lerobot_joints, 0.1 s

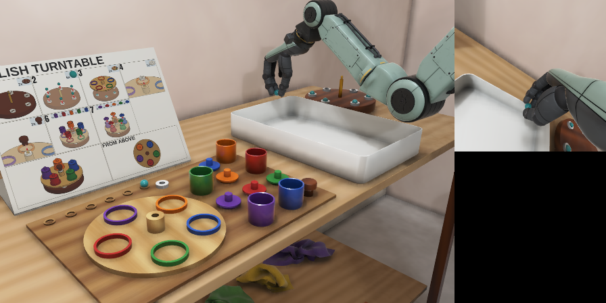R joints 8 29 96 1 -86 0, 736 -73 910, 2 1 -100, 99 -13 2, 9, tips 18 41 148, 31 70 149, 8 70 150, -13 51 69. Torso joints 600. Base. Camera -83 938 1245, 66 -64 -38, -70 -71 -1
{"j1.pos": 8.3, "j2.pos": 28.7, "j3.pos": 95.5, "j4.pos": 0.8, "j5.pos": -85.9, "j6.pos": -0.2, "grip.pos": 8, "thumb_x.pos": 18.2, "thumb_y.pos": 41.4, "thumb_z.pos": 148.3, "index_x.pos": 30.7, "index_y.pos": 69.5, "index_z.pos": 149.3, "middle_x.pos": 7.6, "middle_y.pos": 69.6, "middle_z.pos": 149.7, "ring_x.pos": -13.4, "ring_y.pos": 50.9, "ring_z.pos": 68.9, "t1.pos": 600.5, "forward.pos": 0.0, "left.pos": 0.0, "turn_left.pos": 0.0}

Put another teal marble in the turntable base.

{"j1.pos": 13.4, "j2.pos": 30.5, "j3.pos": 91.5, "j4.pos": 0.6, "j5.pos": -83.3, "j6.pos": -0.4, "grip.pos": 0, "thumb_x.pos": 18.4, "thumb_y.pos": 47.6, "thumb_z.pos": 146.5, "index_x.pos": 30.0, "index_y.pos": 66.3, "index_z.pos": 148.2, "middle_x.pos": 8.3, "middle_y.pos": 65.9, "middle_z.pos": 148.7, "ring_x.pos": -13.4, "ring_y.pos": 50.9, "ring_z.pos": 68.8, "t1.pos": 600.5, "forward.pos": 0.0, "left.pos": 0.0, "turn_left.pos": 0.0}
